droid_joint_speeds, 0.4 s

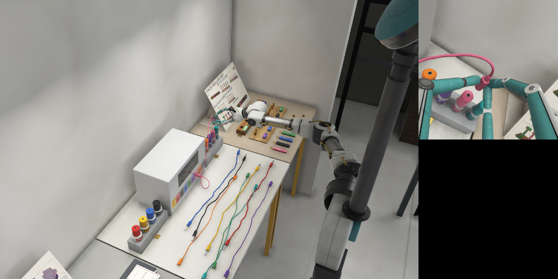R joints 65 64 -68 69 74 -25 91, 816 -626 1067, 87 -1 -50, 4 -100 9, 6, tips 0 -20 198, 3 2 199, -4 1 199. Torso joints 430. Base. Camera -9 978 2341, 37 -69 -62, -88 -47 0

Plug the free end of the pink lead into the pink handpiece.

[0.00, -0.01, -0.01, -0.01, 0.02, 0.02, -0.03, 0.85, 0.000, 0.000, 0.000, 0.000, 0.000, 0.000, 0.000, 0.000, 0.000, 0.000, 0.000, 0.000, 0.000]
